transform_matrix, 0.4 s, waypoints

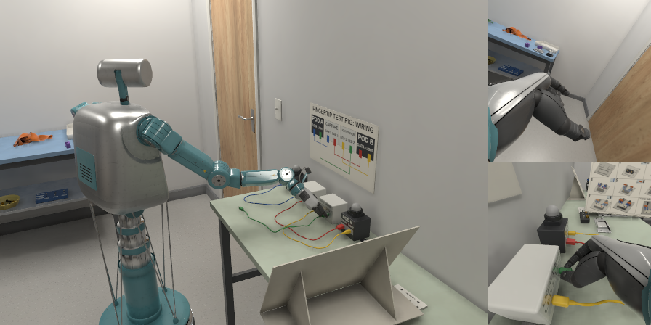R 530 -687 43, 56 -32 -76, -55 -83 -5, 0, tips 14 38 123, 16 59 125, 7 46 63. L 317 452 114, 91 0 -42, 0 -100 0, 57, tips 15 2 124, 15 -96 125, 6 -44 74. Base. Camera -719 -1606 849, 62 70 -35, 74 -68 -4
right matrix: 0.617 -0.548 0.565 0.530 -0.446 -0.835 -0.323 -0.687 0.649 -0.052 -0.759 0.043; gripper: 0.000; thumb: 0.014 0.038 0.123; index: 0.016 0.059 0.125; middle: 0.007 0.046 0.063
left matrix: 0.423 -0.004 0.906 0.317 -0.001 -1.000 -0.004 0.452 0.906 0.001 -0.423 0.114; gripper: 0.057; thumb: 0.015 0.002 0.124; index: 0.015 -0.096 0.125; middle: 0.006 -0.044 0.074
base: 0.000 0.000 0.000

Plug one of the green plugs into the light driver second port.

right matrix: 0.600 -0.554 0.578 0.540 -0.458 -0.830 -0.320 -0.687 0.657 -0.073 -0.751 0.043; thumb: 0.022 0.064 0.111; index: 0.022 0.030 0.111
left matrix: 0.424 -0.004 0.906 0.317 -0.001 -1.000 -0.004 0.452 0.906 0.000 -0.424 0.114
